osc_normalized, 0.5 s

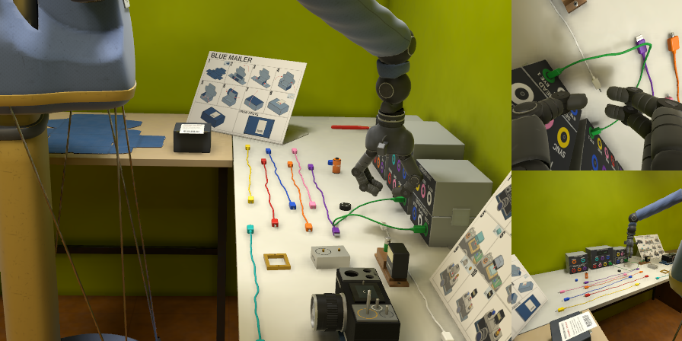R 737 -454 96, 6 9 -99, -77 64 1, 27, tips 0 -25 159, 15 24 160, -15 24 160. Base. Camera 90 -1874 640, 21 93 -31, 98 -22 3

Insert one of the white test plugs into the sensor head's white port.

[0.003, 0.013, -0.071, -0.002, -0.017, 0.302, 0.65, 0.000, 0.000, 0.000, 0.000, 0.000, 0.000, 0.000, 0.000, 0.000, 0.000, 0.000, 0.000]
